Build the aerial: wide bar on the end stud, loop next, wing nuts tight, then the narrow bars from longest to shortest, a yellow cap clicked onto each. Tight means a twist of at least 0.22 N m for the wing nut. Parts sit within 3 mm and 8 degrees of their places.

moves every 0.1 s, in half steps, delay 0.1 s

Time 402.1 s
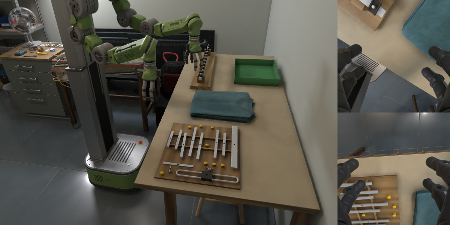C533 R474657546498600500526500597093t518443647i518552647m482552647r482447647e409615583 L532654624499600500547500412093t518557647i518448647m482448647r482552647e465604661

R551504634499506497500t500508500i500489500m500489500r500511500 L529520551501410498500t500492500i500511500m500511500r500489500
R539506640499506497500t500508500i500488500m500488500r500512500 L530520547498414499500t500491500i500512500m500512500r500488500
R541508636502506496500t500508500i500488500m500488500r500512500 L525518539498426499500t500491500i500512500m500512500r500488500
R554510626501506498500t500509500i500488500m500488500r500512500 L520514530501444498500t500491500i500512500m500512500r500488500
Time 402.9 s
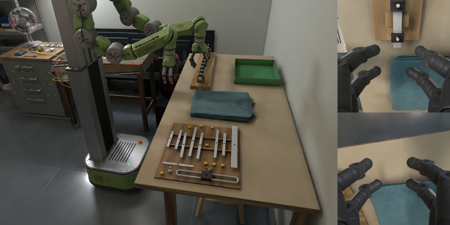C533 R497660591499600499534501594045t518464647i518525647m482525647r482475647e421619593 L541660637500600500597500476047t518536647i518473647m482473647r482528647e470608667

Rt500512500i500494500m500494500r500507500 Lt500496499i500508498m500508498r500491498
Rt500513500i500494500m500494500r500506500 Lt500485495i500525491m500525491r500475491
Rt500512500r500504500 L496498498t500498500i500502500m500502500r500498500
Rt500504498i500491497m500491497r500509497 Lt500488497i500511496m500511496r500489496
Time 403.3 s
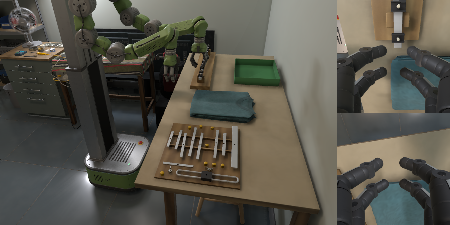C533 R497660592500600500534500594020t518480647i518515647m482515647r482485647e423619593 L541660637500600500597500475018t518522645i518488643m482488643r482512643e470608667

Rt500515493i500475488m500475488r500525488 Lt500504502i500487504m500487504r500513504
Rt500503500i500496499m500496499r500503499 L497498501
Rt500512497i500488495m500488495r500512495 L496498500
Rt500510497i500491496m500486494r500513494 Lt500502501
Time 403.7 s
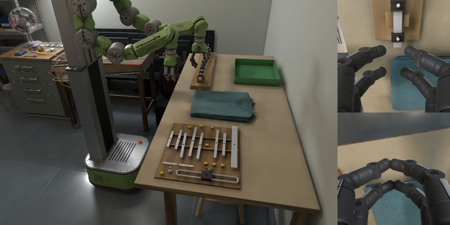C533 R497660592500600500533500594000t518489645i518503643m482507644r482493644e423619593 L541660637500600500597500475028t518523646i518479646m482479646r482521646e470608666

Rt500497502i500509503m500506502r500494502
Rm500508502r500492502
Ri500510503m500508502r500492502
B502496500
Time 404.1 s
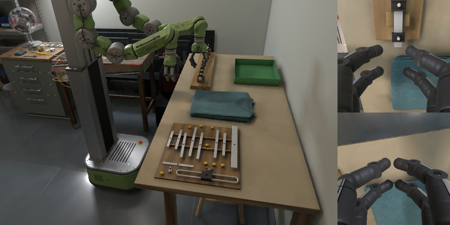C533 R497660592500600500533500594006t518488646i518510645m482511646r482489646e423619593 L541660637500600500597500475031t518524647i518477646m482477646r482523646e470608666

Ri500502501r500498501 B504491500
Rm500500501r500500501 B507484501
B509477501
Rr500501500 B512470500
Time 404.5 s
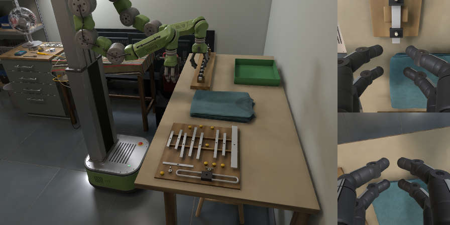C533 R498660588500600500533500594010t518487647i518513647m482514647r482486647e424619590 L541660633500600500597500476031t518524647i518477646m482477646r482523646e470608663

B515464500
B517459501
R498500499 B520454501
B521450501
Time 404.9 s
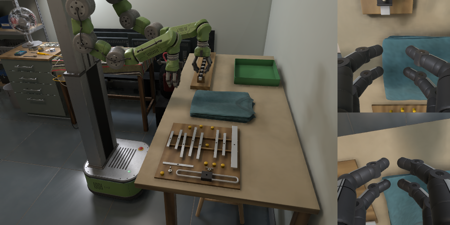C533 R500660571500600500533500594010t518487647i518513647m482513647r482487647e426619575 L544660616500600500597500476031t518524647i518477646m482477646r482523646e472608648

B523445501
B525440502
B527437501
B528434501
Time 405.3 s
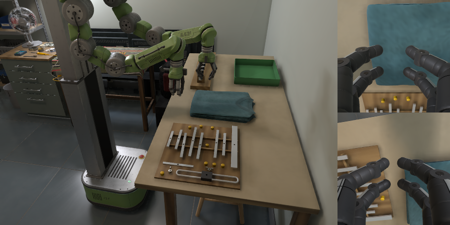C533 R504660547500600500533500594010t518487647i518513647m482513647r482487647e430619551 L548660592500600500597500476031t518524647i518477646m482477646r482523646e476608624

B528433501
B529430502
B529430502
B529429502
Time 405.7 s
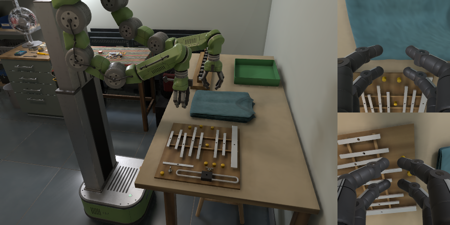C533 R509660521500600500533500595010t518487647i518513647m482513647r482487647e434619521 L552660566500600500597500476031t518524647i518477646m482477646r482523646e480608595

B529430501
B529431501
B529433501
B528434502
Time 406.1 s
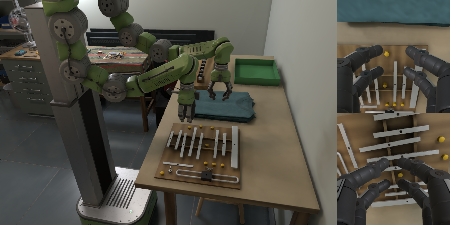C533 R514660486500600500532500595010t518487647i518513647m482513647r482487647e439619490 L557660531500600500597500477031t518524647i518477646m482477646r482523646e485608564

B527437502
B525441501
B523445501
B521450501
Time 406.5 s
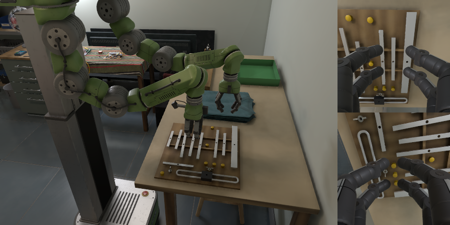C533 R519661459500600500532500595010t518487647i518513647m482513647r482487647e444619462 L562660504500600500597500477031t518524647i518477646m482477646r482523646e490608536

B519454501
B517459501
B514465501
B512472501
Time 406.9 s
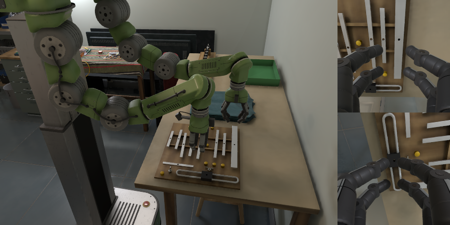C533 R522660442500600500531500595010t518487647i518513647m482513647r482487647e448619442 L564660487500600500597500477031t518524647i518477646m482477646r482523646e493608516

B509478500
B507484500
B504491500
hold
